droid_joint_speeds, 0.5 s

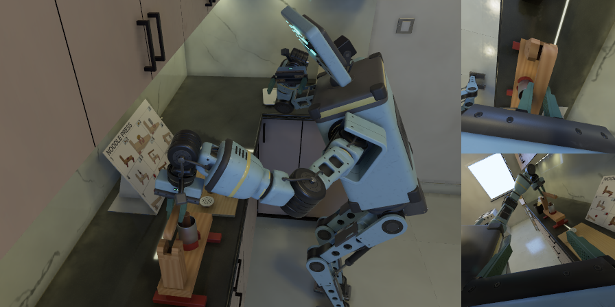R joints 84 18 -22 143 -96 79 30, 305 -1 353, 9 96 -27, 98 -14 -16, 110. L joints 137 75 -81 64 82 -106 -94, 470 663 275, 21 4 -98, 97 15 22, 19. Torso joints 415. Base. Camera 109 1307 931, 26 -80 -55, -96 -28 -3

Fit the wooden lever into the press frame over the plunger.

[0.00, 0.00, 0.00, 0.00, 0.00, 0.00, 0.00, 0.00, -0.06, 0.04, 0.00, 0.06, 0.03, 0.06, 0.00, 1.00, 0.000, 0.001, 0.001, 0.000]
